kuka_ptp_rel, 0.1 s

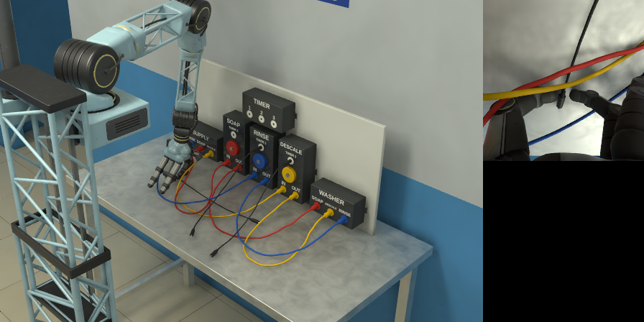R joints -14 83 14 91 -30 11 -144, 585 291 4, -9 12 -99, -98 -17 7, 19, tips 0 -22 157, 30 122 159, 0 20 160, -30 121 160. Torso joints 907. Camera -899 -1564 1382, 62 62 -48, 71 -71 0

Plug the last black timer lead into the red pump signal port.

GRIP(16.2)
SET_thumb({thumb_x 0.0, thumb_y 3.2, thumb_z -0.7})
SET_middle({middle_x 0.0, middle_y -3.3, middle_z -0.2})
SET_ring({ring_x 0.0, ring_y -1.1, ring_z 1.1})
